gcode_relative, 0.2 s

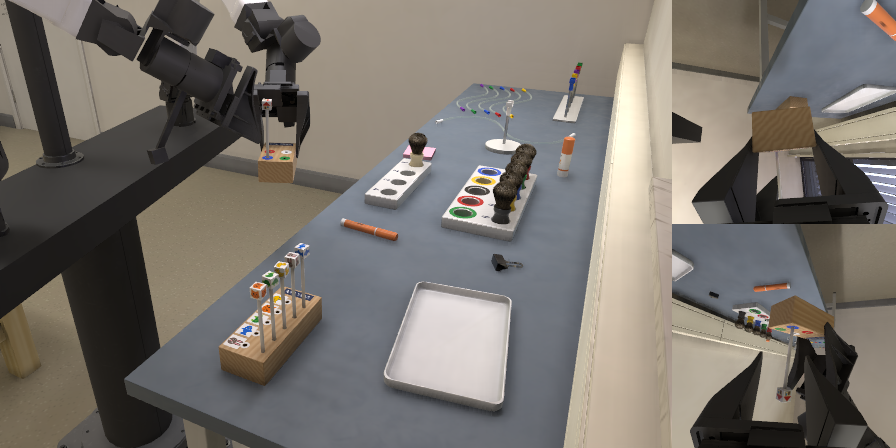R 397 -67 970, 55 63 -55, -77 64 -3, 49. L 413 38 906, 21 -74 -64, 96 27 -1, 60. Camera 754 -863 1246, -22 86 -46, 97 25 0

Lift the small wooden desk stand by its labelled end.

T1 G91 G1 X7.1 Y10.4 Z1.3 A4.7 B-3.7 C-0.7 S33.7
T2 G91 G1 X0.0 Y0.0 Z0.0 A0.0 B0.0 C0.0 S49.8
